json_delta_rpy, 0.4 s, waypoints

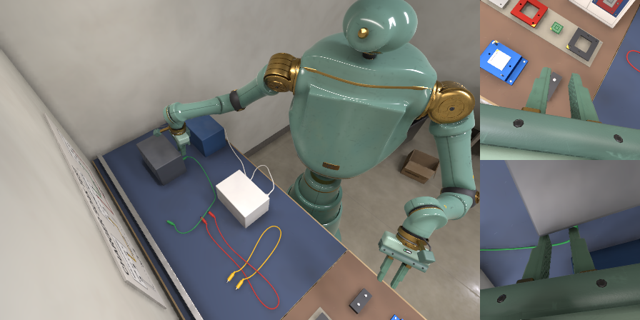R 197 -626 928, 7 -6 -100, -58 -82 1, 24. L 485 206 1015, 64 -11 -76, -17 -99 0, 24. Base. Camera 798 -79 1778, -58 -25 -77, -36 93 -3

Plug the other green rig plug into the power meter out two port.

{"right": {"position": {"x": 115.5, "y": 42.1, "z": 20.8}, "rotation": {"roll": -2.2, "pitch": -3.5, "yaw": -22.4}}, "left": {"position": {"x": 0.4, "y": -0.1, "z": -0.2}}, "base": {"forward": -0.2, "left": 0.0, "turn_left": 0.0}}
